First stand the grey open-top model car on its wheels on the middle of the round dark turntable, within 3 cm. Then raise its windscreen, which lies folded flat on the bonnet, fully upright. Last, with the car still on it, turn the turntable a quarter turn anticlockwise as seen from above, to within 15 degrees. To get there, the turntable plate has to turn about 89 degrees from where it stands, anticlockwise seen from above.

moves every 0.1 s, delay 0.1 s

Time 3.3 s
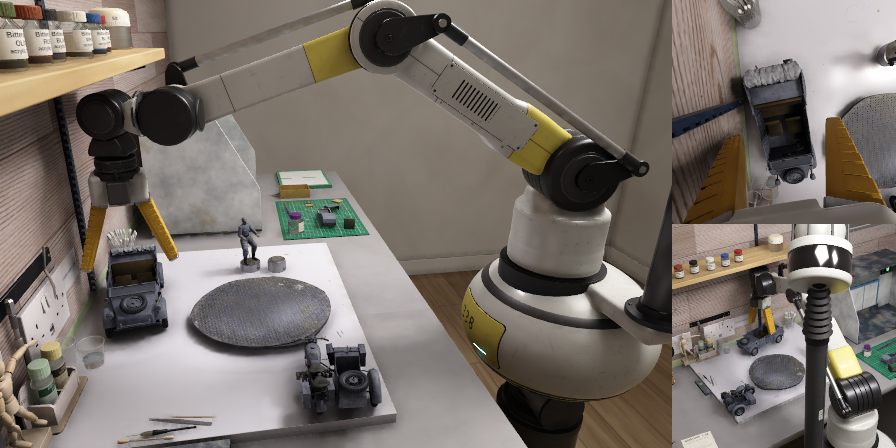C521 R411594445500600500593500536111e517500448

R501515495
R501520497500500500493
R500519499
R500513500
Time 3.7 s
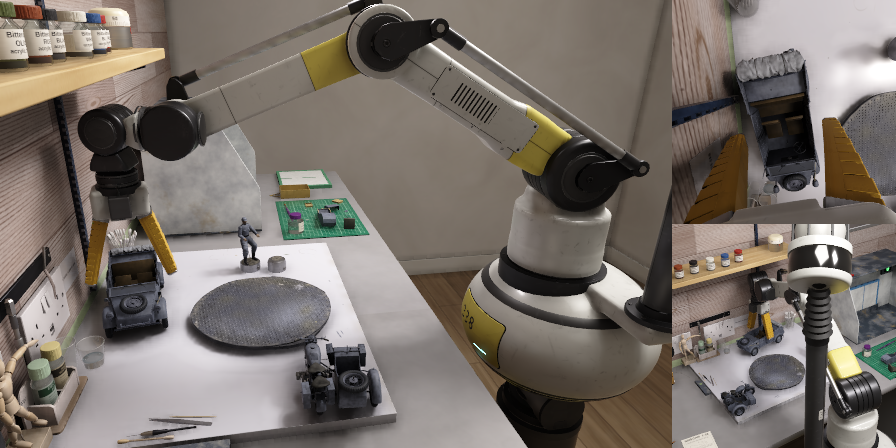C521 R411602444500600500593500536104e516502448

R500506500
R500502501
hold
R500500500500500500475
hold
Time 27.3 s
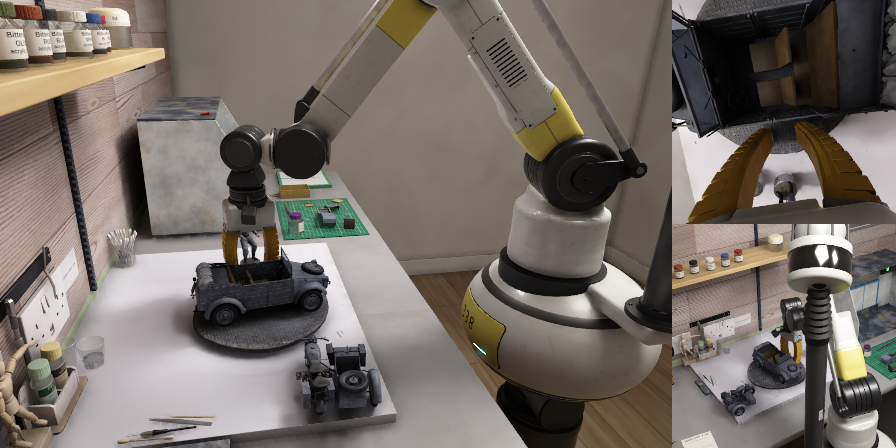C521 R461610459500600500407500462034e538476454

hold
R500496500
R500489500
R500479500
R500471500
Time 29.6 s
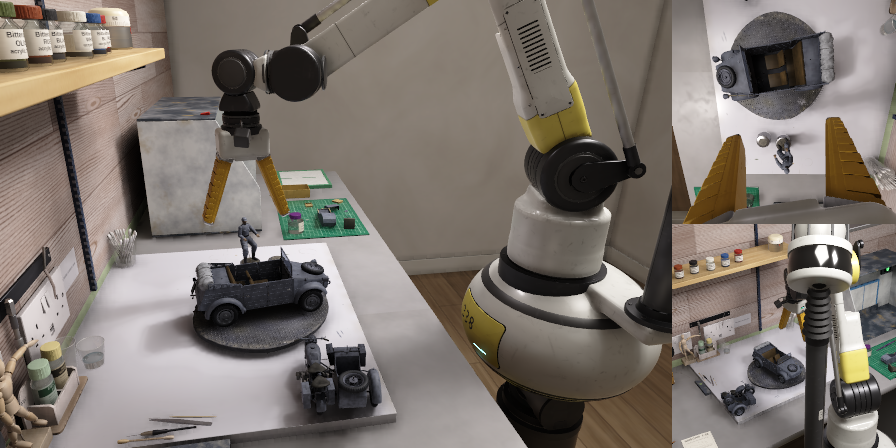C521 R459579464500600499407500462111e555466455

done
